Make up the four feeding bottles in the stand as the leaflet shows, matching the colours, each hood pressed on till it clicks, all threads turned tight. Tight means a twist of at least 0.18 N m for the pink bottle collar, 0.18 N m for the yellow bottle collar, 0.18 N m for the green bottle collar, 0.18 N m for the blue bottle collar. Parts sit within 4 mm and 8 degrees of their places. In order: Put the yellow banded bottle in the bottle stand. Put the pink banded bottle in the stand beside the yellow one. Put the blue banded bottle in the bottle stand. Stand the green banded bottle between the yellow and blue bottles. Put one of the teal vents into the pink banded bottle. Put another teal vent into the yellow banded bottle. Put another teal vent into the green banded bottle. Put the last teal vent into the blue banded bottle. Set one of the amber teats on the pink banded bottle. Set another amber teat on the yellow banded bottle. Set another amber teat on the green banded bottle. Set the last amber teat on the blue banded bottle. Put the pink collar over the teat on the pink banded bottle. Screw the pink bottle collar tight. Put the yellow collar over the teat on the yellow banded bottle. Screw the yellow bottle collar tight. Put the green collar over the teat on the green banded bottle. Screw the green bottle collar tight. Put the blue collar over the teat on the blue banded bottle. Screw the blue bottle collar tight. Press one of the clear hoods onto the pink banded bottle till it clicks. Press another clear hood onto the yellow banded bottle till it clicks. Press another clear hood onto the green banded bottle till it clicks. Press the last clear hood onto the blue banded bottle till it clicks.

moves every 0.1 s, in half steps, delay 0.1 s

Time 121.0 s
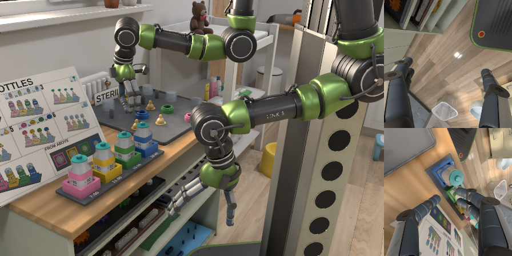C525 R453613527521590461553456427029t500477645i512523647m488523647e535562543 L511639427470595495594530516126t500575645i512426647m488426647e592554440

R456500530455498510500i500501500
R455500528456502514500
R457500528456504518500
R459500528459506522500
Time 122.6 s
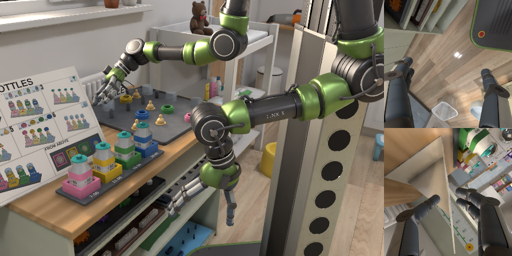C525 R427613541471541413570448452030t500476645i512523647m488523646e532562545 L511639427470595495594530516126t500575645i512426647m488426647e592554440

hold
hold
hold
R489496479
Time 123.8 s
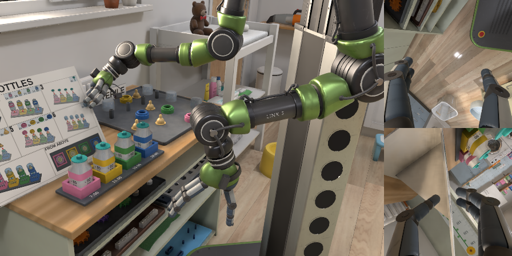C525 R418613529469541414570449451030t500476645i512523647m488523646e529561545 L511639427470595495594530516126t500575645i512426647m488426647e592554440

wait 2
Rt500504500i500496500m500496500
Ri500495500m500495500
Rt500505500
Rt500505500i500495500m500495500
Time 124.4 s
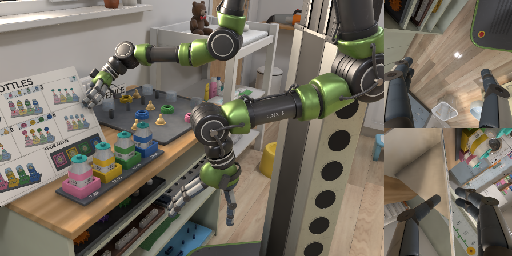C525 R418613528469541414570449451024t500479645i512520647m488520647e529561545 L511639427470595495594530516126t500575645i512426647m488426647e592554440

Rt500504500i500495500m500495500
Rt500504500i500495500m500495500
Rt500504500i500495500m500495500
Rt500504500i500495500m500495500
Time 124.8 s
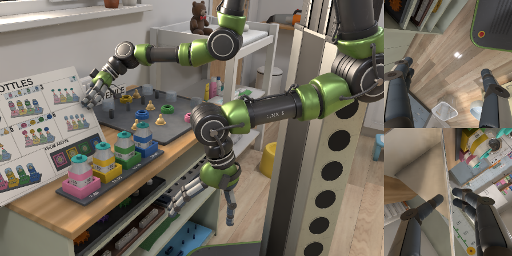C525 R418613528469541414570449451014t500484645i512515647m488515647e529561545 L511639427470595495594530516126t500575645i512426647m488426647e592554440

Rt500504500i500495500m500495500
Rt500505500i500495500m500495500
Ri500495500m500495500
Rt500505500i500495500m500495500
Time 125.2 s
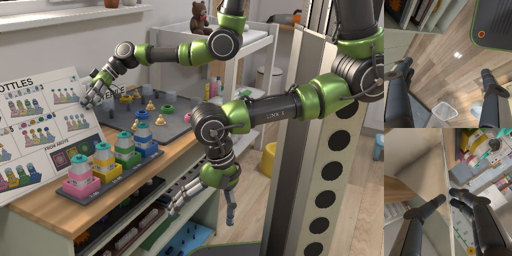C525 R418613528469541414570449451004t500489645i512509647m488509647e529561545 L511639427470595495594530516126t500575645i512426647m488426647e592554440

Rt500505500i500498500m500499500
Rt500501500m500498499
Rt500505497i500495497m500495497
Rt500509495i500491496m500490496
Rt500512494i500489495m500489495
hold
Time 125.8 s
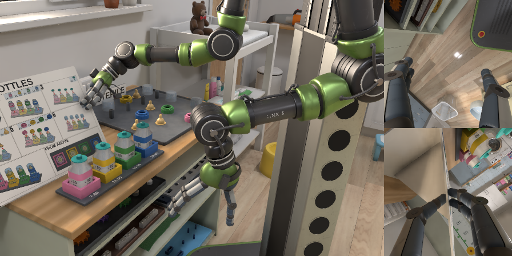C525 R418613528469541414570449451000t500492645i512507647m488507646e529561545 L511639427470595495594530516126t500575645i512426647m488426647e592554440

hold
R503498506
R508498513
R513498524
R521498533
R526498545
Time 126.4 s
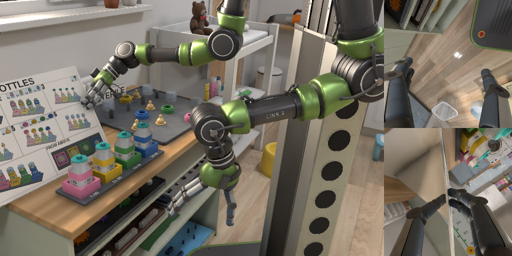C525 R419613531469541414570449451000t500492645i512507646m488507646e529561545 L511639427470595495594530516126t500575645i512426647m488426647e592554440

R531498550
R531498552
R529498550
R526498545
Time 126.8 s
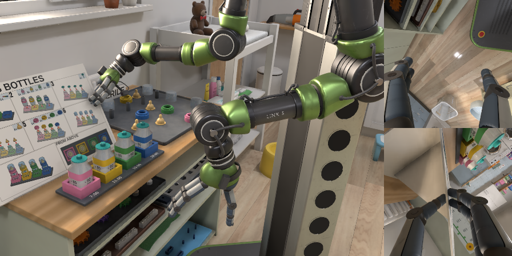C525 R424613539469541414570449451000t500492645i512507646m488507646e531561545 L511639427470595495594530516126t500575645i512426647m488426647e592554440

R523498537
R518500528
R513498518
hold
